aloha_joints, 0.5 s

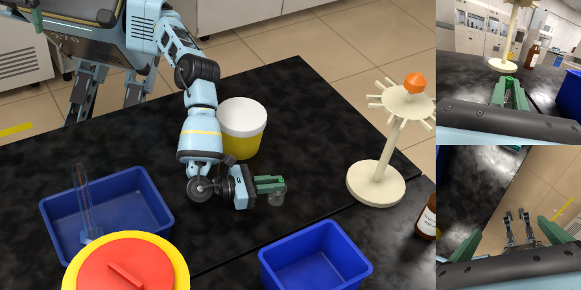R joints 165 2 -84 66 -53 112 -106, 431 24 348, 0 0 -100, 0 -100 0, 110. L joints -43 138 21 51 62 -99 -55, 498 739 76, -45 89 -3, 89 45 0, 13. Torso joints 299. Camera 1399 789 1101, -68 -16 -71, -28 96 5
[-0.752, 2.411, 0.365, 0.885, 1.081, -1.720, -0.963, 0.12, 2.887, 0.043, -1.460, 1.159, -0.923, 1.946, -1.856, 1.00, 0.299]

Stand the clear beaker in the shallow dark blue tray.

[-0.752, 2.411, 0.365, 0.885, 1.081, -1.720, -0.964, 0.62, 2.887, 0.043, -1.460, 1.159, -0.923, 1.946, -1.856, 1.00, 0.299]
